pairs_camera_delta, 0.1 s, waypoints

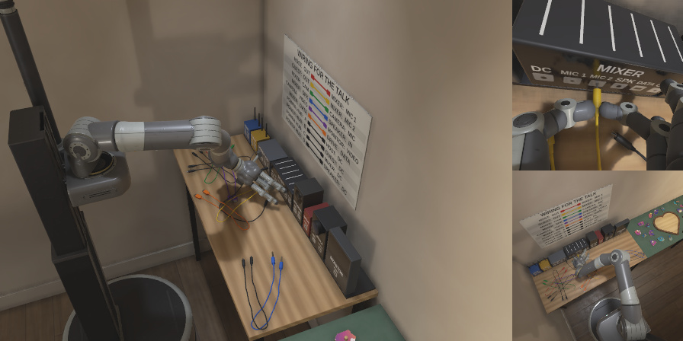R 65 69 2012, 76 48 45, 29 38 -88, 4, tips 0 -15 158, 30 94 176, 0 12 161, -30 94 176. Base. Camera 1382, -1 -77 -64

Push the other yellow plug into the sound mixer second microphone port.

position x=+1 y=+0 z=+0 rotation rx=+0.1 ry=+0.9 rz=+0.3 grip=-4 thumb thumb_x=+0 thumb_y=+11 thumb_z=-7 index index_x=+0 index_y=+0 index_z=+0 middle middle_x=+0 middle_y=-16 middle_z=-9 ring ring_x=+0 ring_y=+0 ring_z=+0 | base forward=+0 left=+0 turn_left=+0.0
